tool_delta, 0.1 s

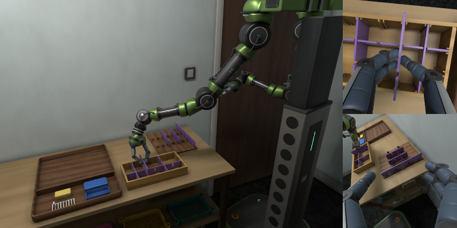R 304 511 1546, -87 48 -13, -4 19 98, 90, tips 0 -54 145, 12 53 147, -12 53 147. L -167 722 1081, 24 91 -35, -91 9 -41, 0, tips 0 7 145, 12 -8 147, -12 -8 146. Base. Camera 1592, -1 39 92, 100 2 0

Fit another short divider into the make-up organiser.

R500500500500500500501t500500500i500500500m500500500 L498500507500497500500t500483491i500515493m500513494 B500500500
